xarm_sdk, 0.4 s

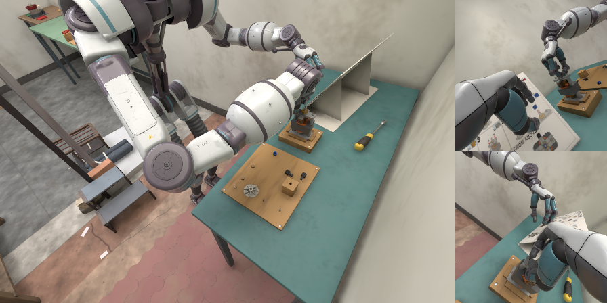R 542 191 952, -1 5 -100, -14 99 5, 0, tips 24 44 133, 28 69 135, 9 55 81. L 498 394 958, 53 -31 -79, -67 41 -61, 40, tips 21 -28 153, 30 -89 155, 6 -89 154. Base. Camera 802 -479 1524, -48 45 -76, 78 62 -12
right.set_servo_cartesian([542.1, 190.7, 952.1, 177.1, -0.3, -171.9])
right.set_gripper_position(0)
right.move_thumb(24.4, 44.3, 133.3)
right.move_index(27.7, 68.5, 135.4)
right.move_middle(8.9, 55.3, 81.2)
left.set_servo_cartesian([498.3, 393.6, 958.4, -142.1, 0.5, -121.1])
left.set_gripper_position(289)
left.move_thumb(21.5, -27.8, 153.2)
left.move_index(29.6, -88.5, 154.7)
left.move_middle(6.0, -88.8, 154.3)
base.move(0.0, 0.0, 0.0)

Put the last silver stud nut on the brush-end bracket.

right.set_servo_cartesian([542.4, 189.8, 951.0, 177.1, -0.3, -180.3])
right.move_thumb(25.0, 48.4, 131.4)
right.move_index(28.3, 65.2, 133.5)
right.move_middle(8.9, 54.8, 81.5)
left.set_servo_cartesian([498.2, 393.6, 958.2, -142.1, 0.5, -121.1])
left.set_gripper_position(292)
left.move_thumb(21.6, -27.4, 153.3)
left.move_index(29.6, -88.4, 154.3)
left.move_middle(5.5, -88.7, 154.4)
